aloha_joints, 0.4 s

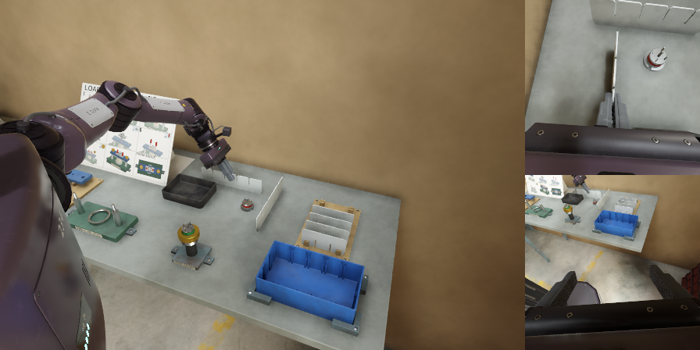R joints 37 126 -53 127 -13 55 -113, 363 -298 317, 26 78 -57, 95 -32 0, 110. L joints 74 67 -116 36 -31 56 -136, 495 627 46, 41 -38 -83, -68 -73 0, 2. Torso joints 812. Base. Camera 243 -303 735, 30 76 -58, 93 -37 0
[1.288, 1.170, -2.033, 0.631, -0.547, 0.978, -2.374, 0.02, 0.642, 2.205, -0.919, 2.221, -0.223, 0.960, -1.970, 1.00, 0.812, 0.000, 0.000, 0.000]

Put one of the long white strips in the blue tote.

[1.347, 1.190, -2.060, 0.663, -0.588, 0.966, -2.393, 0.00, 0.642, 2.205, -0.920, 2.220, -0.222, 0.960, -1.971, 1.00, 0.812, 0.000, 0.000, 0.000]
